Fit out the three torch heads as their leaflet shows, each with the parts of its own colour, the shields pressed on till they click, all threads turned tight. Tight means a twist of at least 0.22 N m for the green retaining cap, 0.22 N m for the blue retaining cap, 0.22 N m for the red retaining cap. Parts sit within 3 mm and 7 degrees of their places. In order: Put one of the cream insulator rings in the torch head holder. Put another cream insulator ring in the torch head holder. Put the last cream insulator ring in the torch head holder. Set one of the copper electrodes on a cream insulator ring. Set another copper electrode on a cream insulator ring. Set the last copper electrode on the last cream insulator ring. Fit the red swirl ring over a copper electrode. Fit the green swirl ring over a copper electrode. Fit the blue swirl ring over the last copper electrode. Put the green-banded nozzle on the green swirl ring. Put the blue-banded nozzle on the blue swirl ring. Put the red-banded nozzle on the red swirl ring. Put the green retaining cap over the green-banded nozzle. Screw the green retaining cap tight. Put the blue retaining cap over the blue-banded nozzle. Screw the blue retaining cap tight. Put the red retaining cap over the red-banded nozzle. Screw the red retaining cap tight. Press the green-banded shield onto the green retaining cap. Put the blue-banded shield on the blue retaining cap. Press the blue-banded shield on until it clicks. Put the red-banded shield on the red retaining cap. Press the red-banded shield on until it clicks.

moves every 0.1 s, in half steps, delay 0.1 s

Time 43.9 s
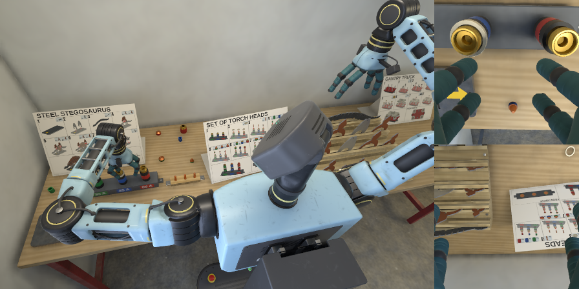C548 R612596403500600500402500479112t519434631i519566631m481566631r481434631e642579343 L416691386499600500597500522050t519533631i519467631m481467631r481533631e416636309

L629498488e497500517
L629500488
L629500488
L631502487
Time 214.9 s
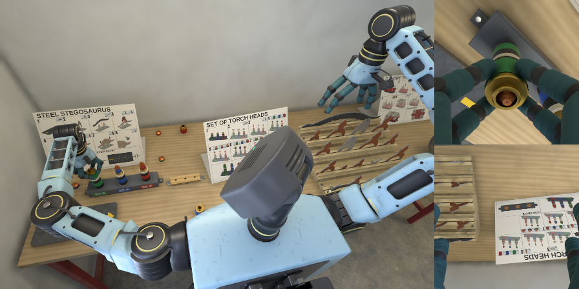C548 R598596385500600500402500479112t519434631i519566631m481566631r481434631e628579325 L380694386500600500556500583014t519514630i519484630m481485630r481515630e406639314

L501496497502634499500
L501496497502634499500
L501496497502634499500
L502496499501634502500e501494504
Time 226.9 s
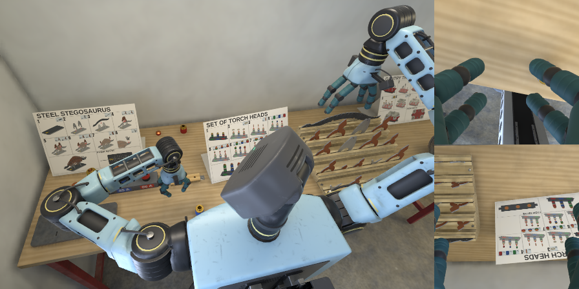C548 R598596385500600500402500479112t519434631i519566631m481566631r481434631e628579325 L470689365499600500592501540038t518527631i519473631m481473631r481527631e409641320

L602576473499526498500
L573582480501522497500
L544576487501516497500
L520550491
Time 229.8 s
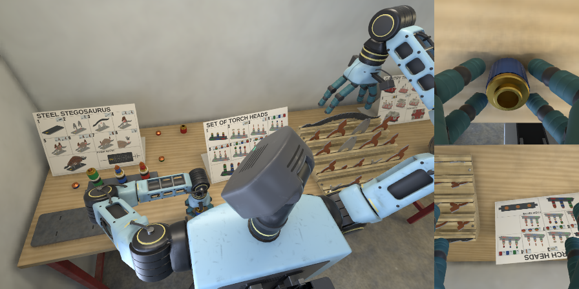C548 R598596385500600500402500479112t519434631i519566631m481566631r481434631e628579325 L491722361500600500598500521036t518526631i519474631m481474631r481526631e421658331

Lt500498499i500502499m500503499r500497499
Lt500495498i500508497m500508497r500492497
Lt500491496i500514494m500514494r500487494
Li500513496r500487496
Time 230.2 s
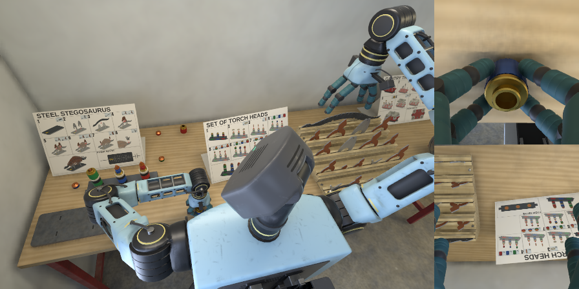C548 R598596385500600500402500479112t519434631i519566631m481566631r481434631e628579325 L491722361500600500598500521019t518518631i519482630m481482631r481518631e421658331

Lm500512496
hold
Li500512496r500488496
hold
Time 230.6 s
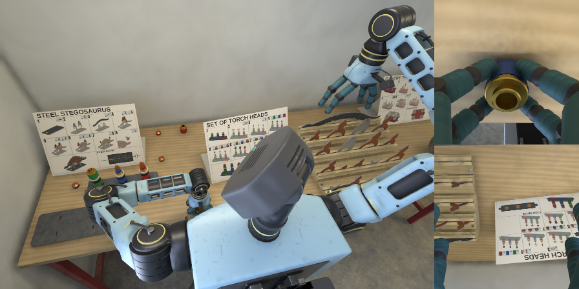C548 R598596385500600500402500479112t519434631i519566631m481566631r481434631e628579325 L491722361500600500598500521015t519515630i519484630m481484630r481516630e421658331

hold
L499480498
L499458498t500492497i500513495m500513495r500487495
L499434498
L499422498t500491497i500514494m500514494r500485494
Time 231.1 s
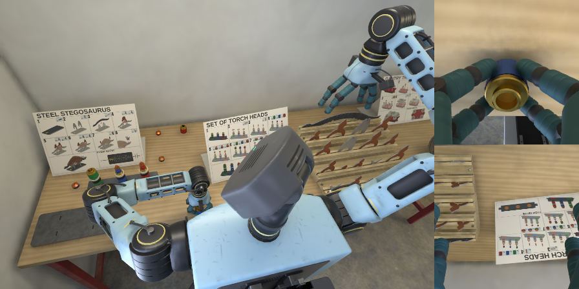C548 R598596385500600500402500479112t519434631i519566631m481566631r481434631e628579325 L491718361500600500598500521015t519515630i519484630m481484630r481516630e421656331

L499426498t500490496i500516493m500516493r500483493
L499442498
L499464498
hold
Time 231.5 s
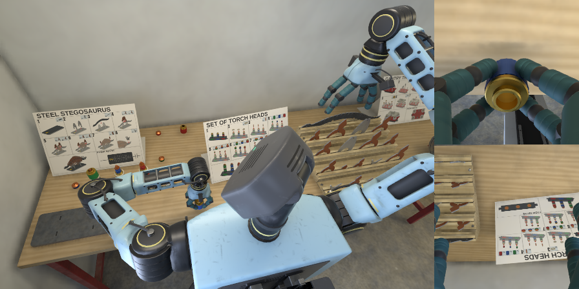C548 R598596385500600500402500479112t519434631i519566631m481566631r481434631e628579325 L491706361500600500598500521014t519514630i519485630m481485630r481516630e420652333

hold
hold
hold
B507500500
B518500500
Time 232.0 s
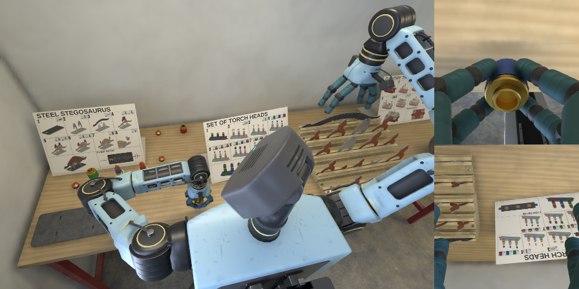C548 R598596385500600500402500479112t519434631i519566631m481566631r481434631e628579325 L491705361500600500598500521014t519514630i519485630m481485630r481516630e420651333

B531499499
B540499499
B547499499
B549499499
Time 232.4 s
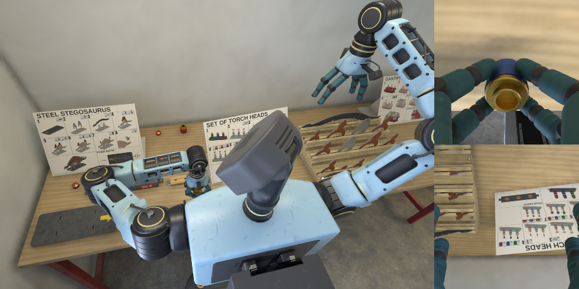C548 R596596395500600500402500479112t519434631i519566631m481566631r481434631e626579337 L489704372500600501598500521014t519514630i519485630m481485630r481516630e417651345

B547499499
B541499499
B533499499
B521499500
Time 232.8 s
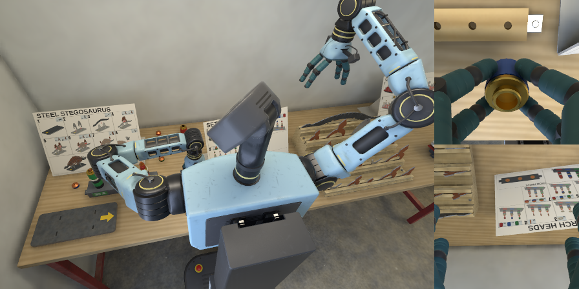C548 R592596419500600500402500479112t519434631i519566631m481566631r481434631e622579356 L485705395500600500598500520014t519514630i519485630m481485630r481516630e414651365

Lt499492497i501516493r501483492 B509500500
hold
hold
hold
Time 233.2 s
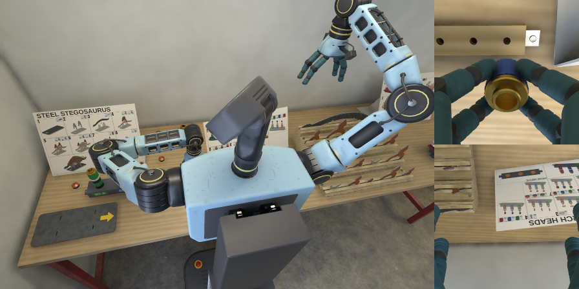C548 R592596422500600500402500479112t519434631i519566631m481566631r481434631e621579361 L484705398500600500598500520014t519515630i519485630m481485630r481516630e413651371

hold
hold
hold
hold
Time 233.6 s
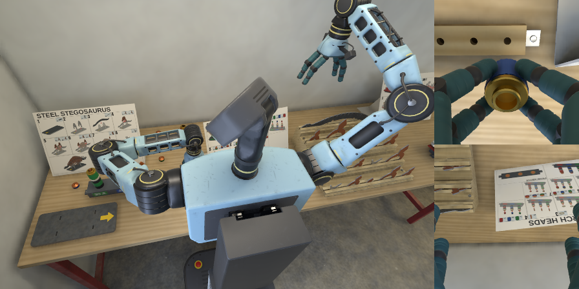C548 R591596422500600500402500479112t519434631i519566631m481566631r481434631e621579362 L484705399500600500598500520014t519515630i519485630m481485630r481516630e413651371

hold
hold
hold
hold
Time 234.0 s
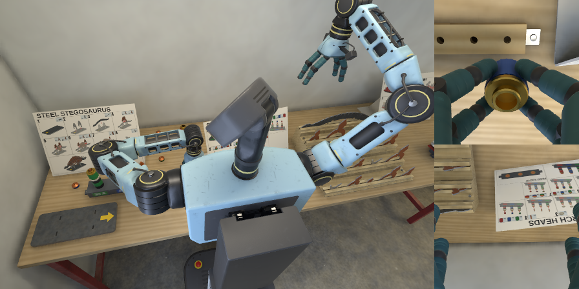C548 R592596421500600500402500479112t519434631i519566631m481566631r481434631e621579361 L484705398500600500598500520014t519515630i519485630m481485630r481516630e413651371

L494472499500486500500
L486444497500468500500
L465420495500444500500
L444410492500426500500
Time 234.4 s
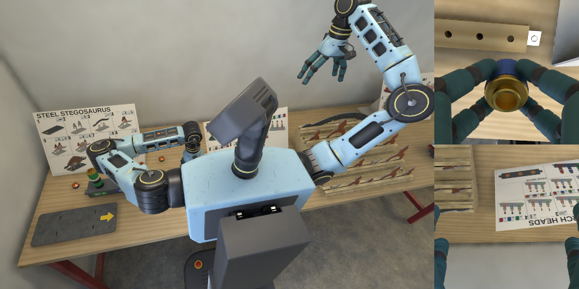C548 R592596422500600500402500479112t519434631i519566631m481566631r481434631e621579361 L483699398500600500595500532014t519515630i519485630m481485630r481516630e412650370

L419416492500412500500
L405428492498402501500
L397446490498398501500
L394456490498398501500
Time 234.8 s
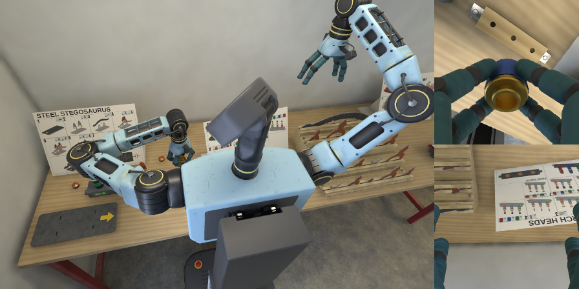C548 R591596421500600500402500479112t519434631i519566631m481566631r481434631e621579362 L469685397500600501565499576014t519515630i519485630m481485630r481516630e404643361

L395466491498398501500
L395472491498396501500
L395478491498396501500
L395480492498398501500i501517493m501516494r501483493
